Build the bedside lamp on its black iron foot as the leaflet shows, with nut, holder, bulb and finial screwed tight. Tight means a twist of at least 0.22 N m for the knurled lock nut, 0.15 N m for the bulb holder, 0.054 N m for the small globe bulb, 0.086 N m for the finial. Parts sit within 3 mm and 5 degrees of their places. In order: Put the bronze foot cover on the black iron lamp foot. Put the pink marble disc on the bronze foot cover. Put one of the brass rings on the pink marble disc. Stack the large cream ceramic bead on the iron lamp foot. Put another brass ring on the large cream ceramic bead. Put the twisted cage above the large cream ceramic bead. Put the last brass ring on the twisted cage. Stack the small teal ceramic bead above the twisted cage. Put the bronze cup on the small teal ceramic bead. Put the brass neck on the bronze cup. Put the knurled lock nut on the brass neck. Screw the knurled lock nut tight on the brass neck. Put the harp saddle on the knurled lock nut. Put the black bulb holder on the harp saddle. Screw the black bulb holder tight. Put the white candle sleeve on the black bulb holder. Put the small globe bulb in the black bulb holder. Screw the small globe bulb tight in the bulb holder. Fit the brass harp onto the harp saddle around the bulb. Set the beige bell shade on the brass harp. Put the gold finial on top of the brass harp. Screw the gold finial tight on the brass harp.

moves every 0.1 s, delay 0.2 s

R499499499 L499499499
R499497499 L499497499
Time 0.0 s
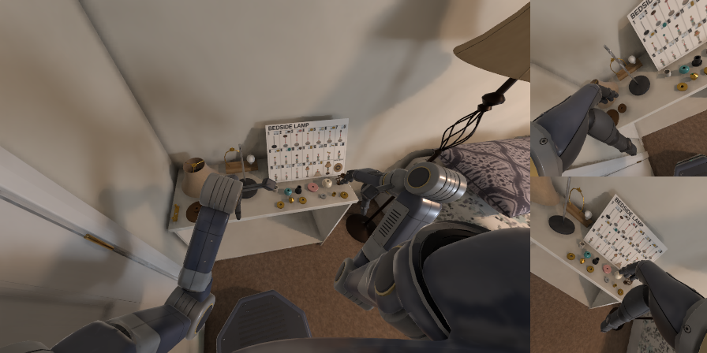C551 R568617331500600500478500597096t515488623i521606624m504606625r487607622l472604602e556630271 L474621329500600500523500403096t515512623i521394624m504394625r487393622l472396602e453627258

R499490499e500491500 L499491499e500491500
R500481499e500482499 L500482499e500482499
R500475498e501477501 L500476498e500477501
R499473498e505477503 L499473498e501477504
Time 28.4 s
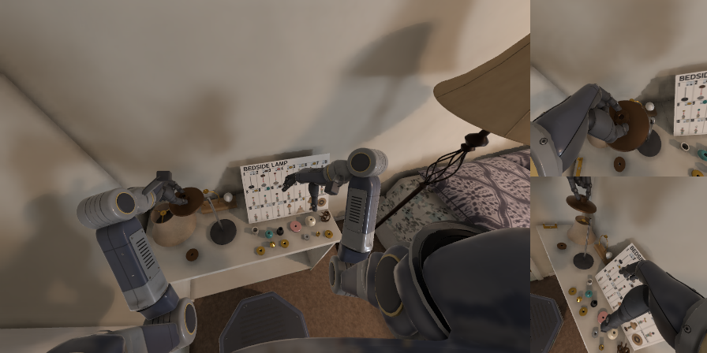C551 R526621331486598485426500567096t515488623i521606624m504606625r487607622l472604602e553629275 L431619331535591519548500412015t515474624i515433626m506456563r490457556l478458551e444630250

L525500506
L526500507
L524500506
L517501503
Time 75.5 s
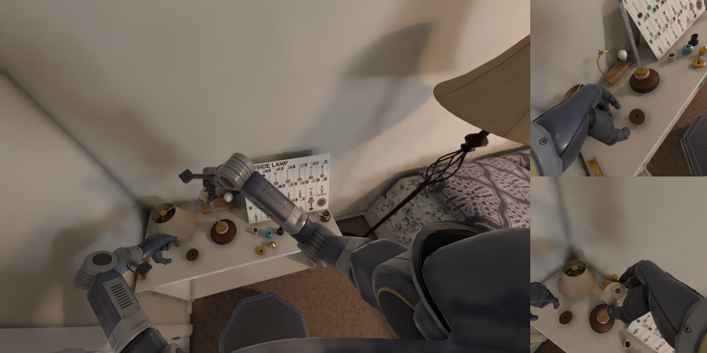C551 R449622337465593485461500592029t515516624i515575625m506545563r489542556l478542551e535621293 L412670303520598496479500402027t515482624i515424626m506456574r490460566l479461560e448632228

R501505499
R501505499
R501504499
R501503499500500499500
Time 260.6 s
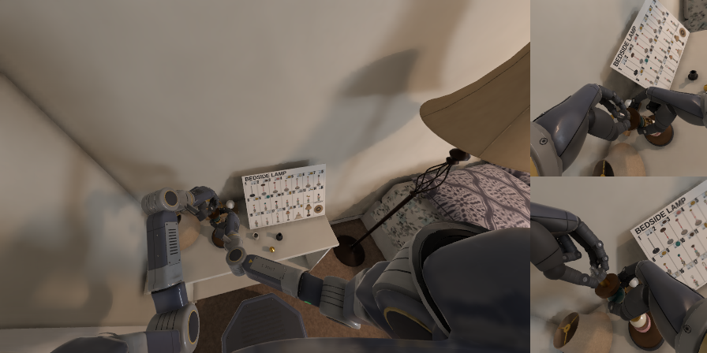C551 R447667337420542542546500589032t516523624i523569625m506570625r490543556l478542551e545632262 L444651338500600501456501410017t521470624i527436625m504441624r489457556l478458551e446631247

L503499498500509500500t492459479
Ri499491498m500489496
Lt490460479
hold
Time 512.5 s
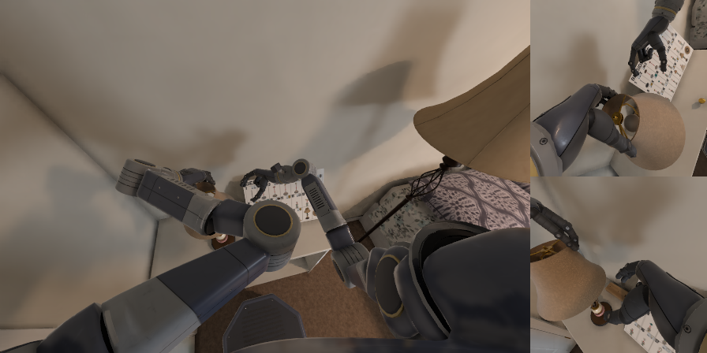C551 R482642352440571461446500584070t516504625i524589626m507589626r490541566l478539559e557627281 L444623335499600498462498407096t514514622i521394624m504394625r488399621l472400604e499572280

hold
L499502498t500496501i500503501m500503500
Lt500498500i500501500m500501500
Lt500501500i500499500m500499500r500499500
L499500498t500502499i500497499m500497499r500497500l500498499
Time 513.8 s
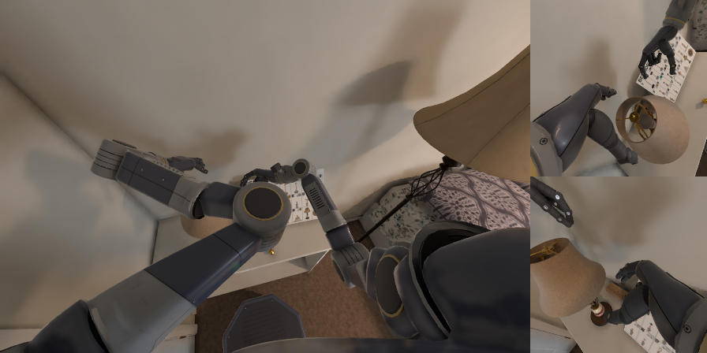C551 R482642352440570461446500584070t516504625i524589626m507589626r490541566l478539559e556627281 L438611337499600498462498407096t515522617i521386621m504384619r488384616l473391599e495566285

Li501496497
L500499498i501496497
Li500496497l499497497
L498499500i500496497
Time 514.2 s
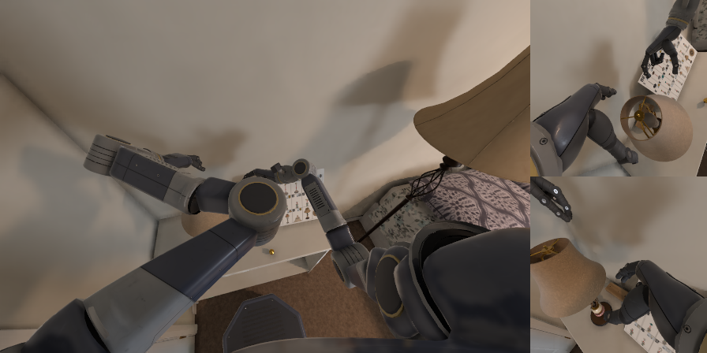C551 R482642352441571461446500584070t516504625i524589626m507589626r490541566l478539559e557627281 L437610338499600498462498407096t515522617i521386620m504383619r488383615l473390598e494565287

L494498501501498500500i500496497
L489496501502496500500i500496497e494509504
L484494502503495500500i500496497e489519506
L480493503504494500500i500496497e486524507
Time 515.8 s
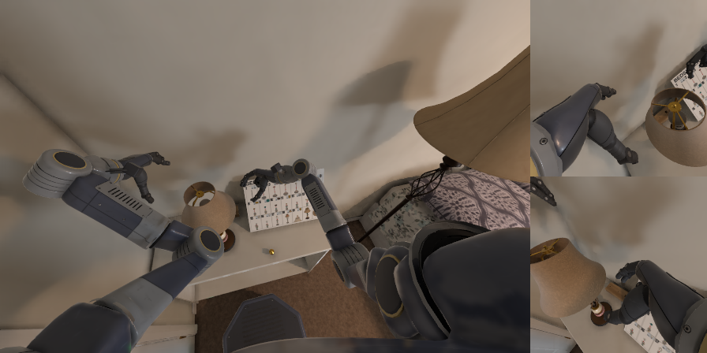C551 R482642352440570461446500584070t516504625i524589626m507589626r490541566l478539559e557627281 L415606337512599511499511401096t515522617i521385620m504383619r488383615l472389598e457609284

L473508472506479482500e472527462
L479521472500490494500e479524458
L485536473494502505500e486521456
L491544473492508510500e494516457
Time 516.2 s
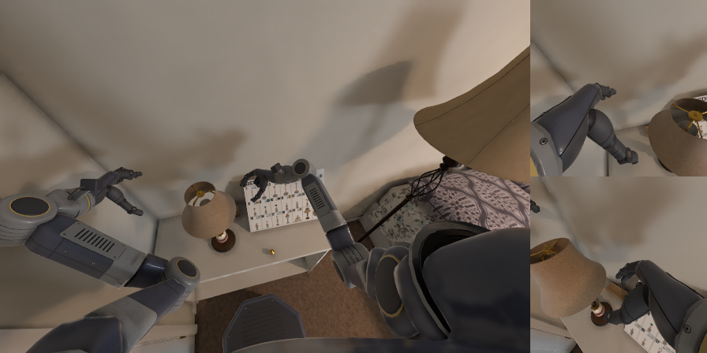C551 R482642352441571461446500584070t516504625i524589626m507589626r490541566l478539559e557627281 L401610326533590529540514409096t515522617i521385620m504383619r488383615l472389598e443622270

L495545473492510509500e500513460
L499542474492510507500e503509464
L502537475493509505500e506507468
L505531478495507503500e507505473
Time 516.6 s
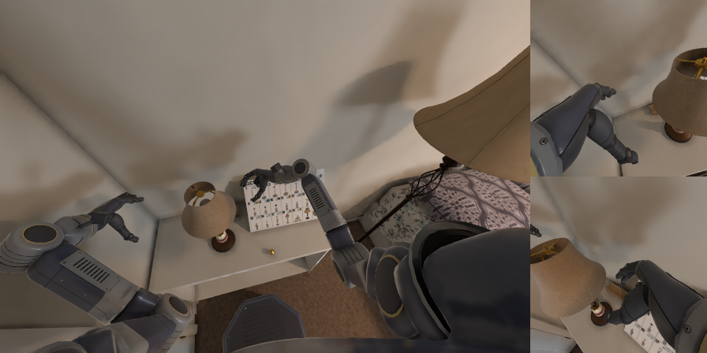C551 R482642352441571461446500584070t516504625i524589626m507589626r490541566l478539559e557627281 L397629314524596515528508404096t515522617i521385620m504383619r488383615l472389597e439630251

L507526481496506502500e508503478
L507521485497505501500e507501483
L506515489498504500500
L504509492
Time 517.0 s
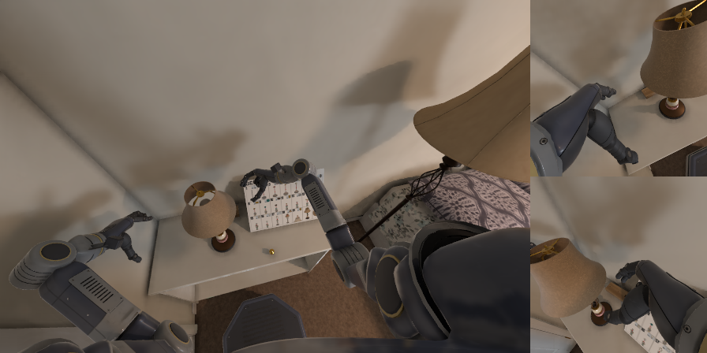C551 R482642352441571461446500584070t516504625i524589626m507589626r490541566l478539559e557627281 L399641306521598506518502402096t515522617i521385620m504383619r488383615l472389597e443632238

L502504496500501500500
hold
hold
L500499499
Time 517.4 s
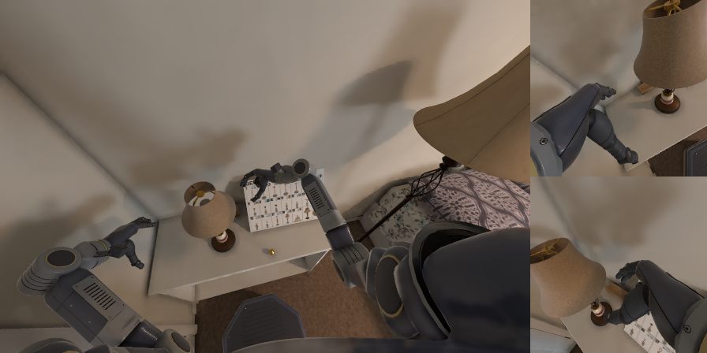C551 R482642352441571461446500584070t516504625i524589626m507589626r490541566l478539559e557627281 L400646303521598503514500401096t515522617i521385620m504383619r488383615l472389597e445632234

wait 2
Re511496505
Re520493508
Re521492509
Re520491509
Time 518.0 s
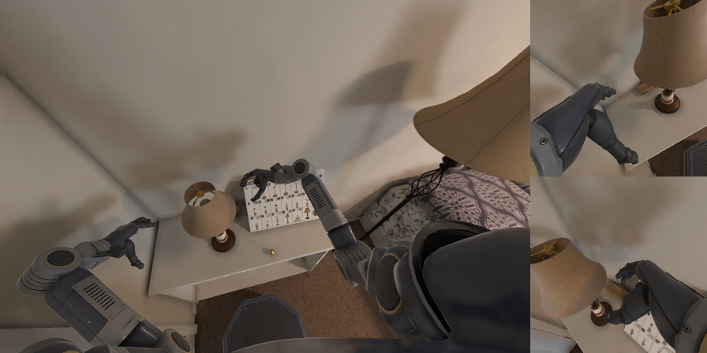C551 R482642352441571461445500584070t516504625i524589626m507589626r490541566l478539559e559626282 L400646303521598503514500401096t515522617i521385620m504383619r488383615l472388597e445632234

Re521489510
Re522487512
Re522486512
Re521484513
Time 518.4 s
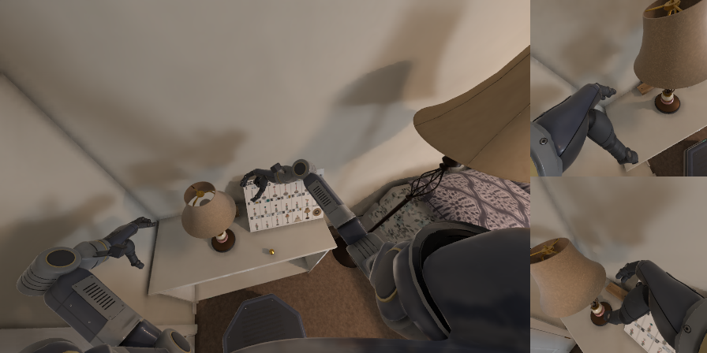C551 R482642352441571461445500584070t516504625i524589626m507589626r490541566l478539559e568622286 L400646303521598503514500401096t515522617i521385620m504383619r488383615l472388597e444632234

Re520482514
Re519480515
hold
Re504494504
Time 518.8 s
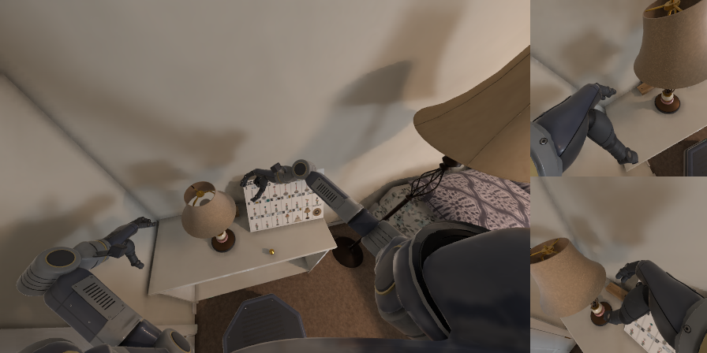C551 R482642352441571461445500584070t516504625i524589626m507589626r490541566l478539559e578615291 L400646303521598503514500401096t515522617i521385620m504383619r488383615l472388597e444632234

hold
hold
hold
R503507495502498498500t499506500i500493500m500493500
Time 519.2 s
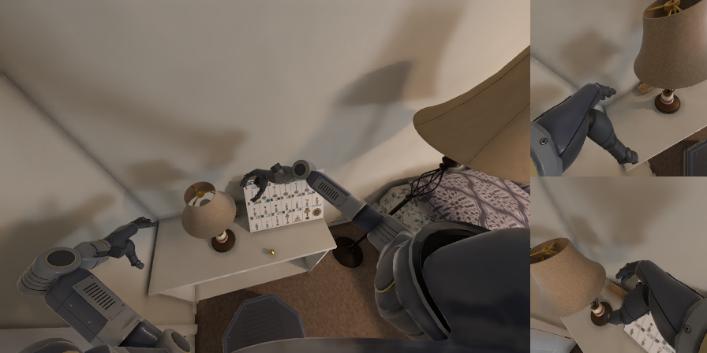C551 R482642352441571461446500584070t516504625i524589626m507589626r490541566l478539559e581612294 L400646303521598503514500401096t515522617i521385620m504383619r488383615l472388597e445632234

R507516489503495495500t499511500i500489500m500488500
R510526482505492492500i500489500m500488500
R513533478508489491500t500510500i500489500m500489500
R515537475509488490500t500508500i500495500e506505488
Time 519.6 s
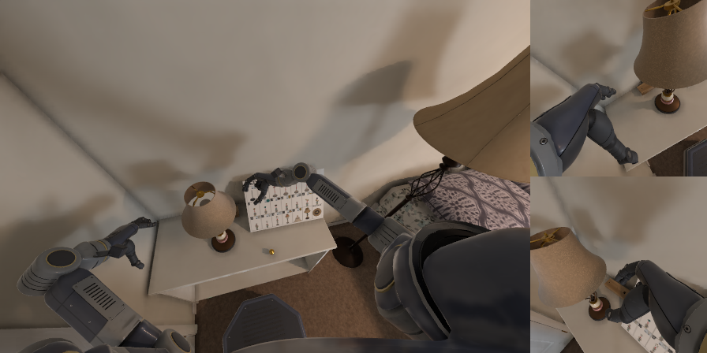C551 R484646350444573461443500582059t515509625i524584626m507584626r490541566l478539559e581613292 L400647302521598503514500401096t515522617i521385620m504383619r488383615l472388597e445632234

R515539474509488490500t500502500i500495500e506504488
R515540474510488490500t500503500e505504486
R516540474510488490500t500502499i500497499m500498499
R516540474511487491500t501508498i500495499m499496498r500500498l501501499
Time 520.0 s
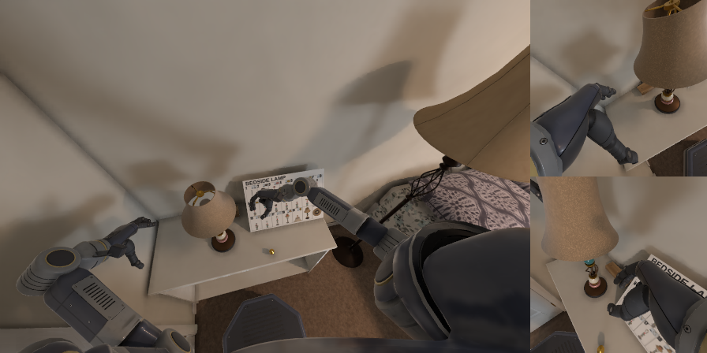C551 R491664339465586464428500569039t515519625i524573626m507573626r490541566l478539559e583615286 L400646303521598503514500401096t515522617i521385620m504383619r488383615l472388596e444632234

R515540474511487492500t500502500i500501500m500500499r500500501l501500500
R515540473511488492500i500502500m500501500r500500501e505503484
R516540473512488493500l500500501e506501485
R516540473512488493500t500499500e506500486
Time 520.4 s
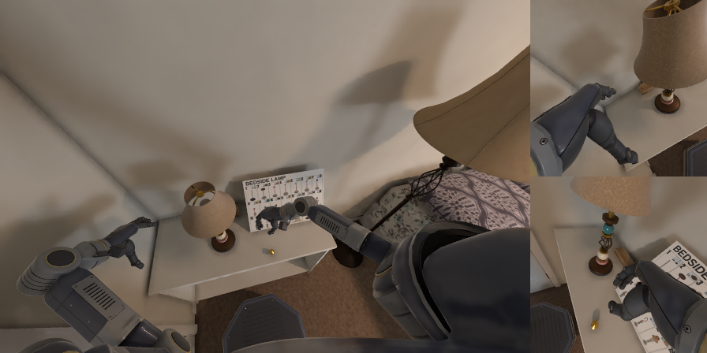C551 R498681329481594473417500556031t515524624i524570625m506570624r490541565l479539559e585617278 L400646303521598503514500401096t515522617i521385620m504383619r488383615l472388596e444632234

R516540474512488494500
R515540476512488495500 Li500497497
R512539481511489496500
R504532493507493497500
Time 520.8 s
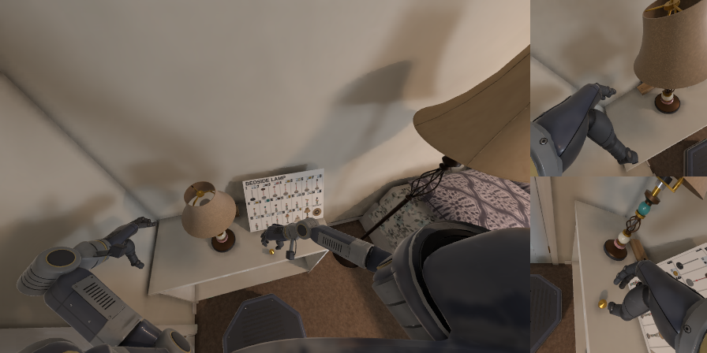C551 R506701318496599491407500538035t515522624i524573625m506572625r490541566l479539560e588618272 L400646303521598503514500401096t515522617i521385620m504383619r488383615l472388596e444632235

R498524504503497498500
R497513506
R499504502
hold
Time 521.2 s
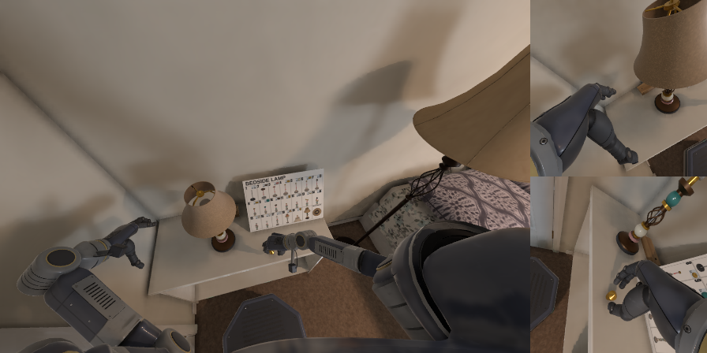C551 R507714316500600499404500529036t515522624i524573625m506572625r490541566l479539560e584620272 L400646303521598503514500401096t515522617i521385620m504383619r488383615l472387596e444632235

R500499499
hold
hold
hold
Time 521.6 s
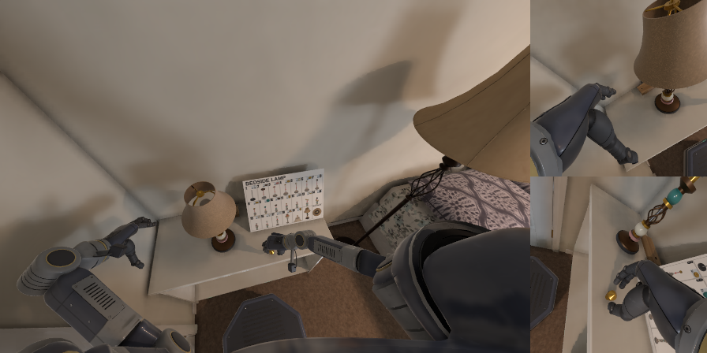C551 R507715317500600500404500529036t515522624i524573625m506572625r490541566l479539560e583620273 L400646303521598503514500401096t515522617i521385620m504383619r488383615l472387596e444632234

R497505504
R495512509
R495516508
R497517506501500500500
R499517503
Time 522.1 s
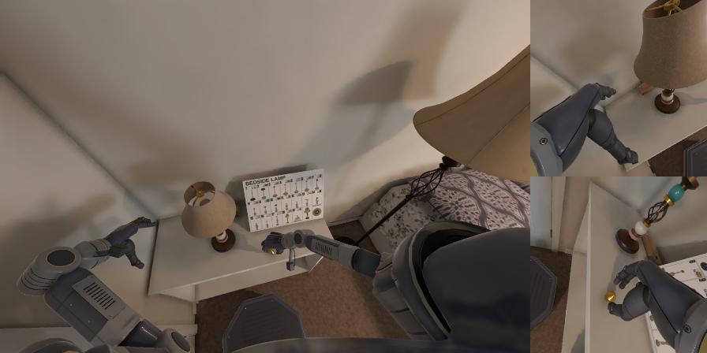C551 R506717319500600499404500529036t515522624i524573625m506572625r490541566l479539560e580622274 L400646303521598503514500401096t515522617i521385620m504383619r488383615l472387596e444632235

R500516500
R500510499
hold
R500500499
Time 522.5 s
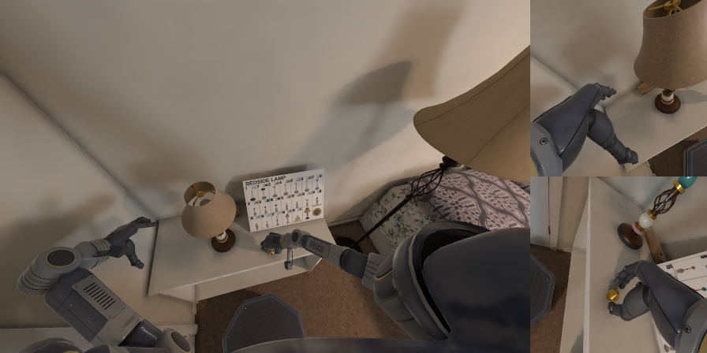C551 R505725320500600500404500529036t515522624i524573625m506572625r490541566l479539560e573625273 L400646303521598503514500401096t515522617i521385620m504383619r488383615l472387596e444632234

hold
R501500499
hold
hold
hold
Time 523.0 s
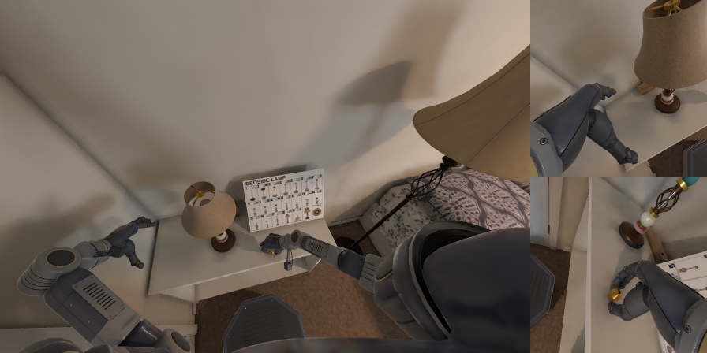C551 R505726320500600500404500529036t515522624i524573625m506572625r490541566l479539560e572625273 L400646303521598503514500401096t515522617i521385620m504383619r488383615l472387596e444632234

Rt500505500i500497500m500496500
hold
Ri500497500m500496500
Rt500504500i500497500m500496500
Rt500504500i500497500m500496500
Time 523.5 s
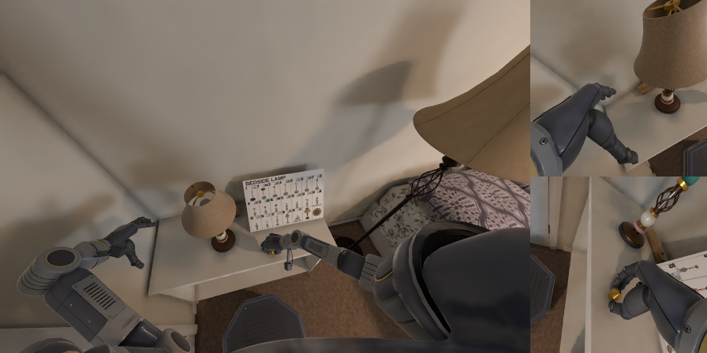C551 R505726320500600500404500529029t515525624i524570625m506568625r490541566l479539560e572625273 L400646303521598503514500401096t515522617i521385620m504383619r488383615l472387596e444632234

Rt500504500i500497500m500496500
Rt500504500i500497500m500496500
Rt500499500i500497500m500501500
Ri500497501m500501500
Ri500496501
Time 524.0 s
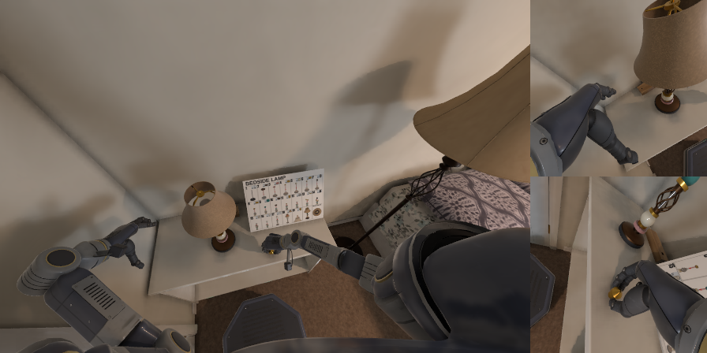C551 R505726320500600500404500529022t515529625i524566625m506565625r490541566l479539560e572625273 L400646303521598503514500401096t515522617i521385620m504383619r488383615l472387596e444632234

Rt500506499i500500499m500497500r500500499
Rt501510498i499498499m500495499r500500497l500500498
R500496499t501507499i500500499m500497499
R500490499t500506499i500498500m500497499r500500497l501500497
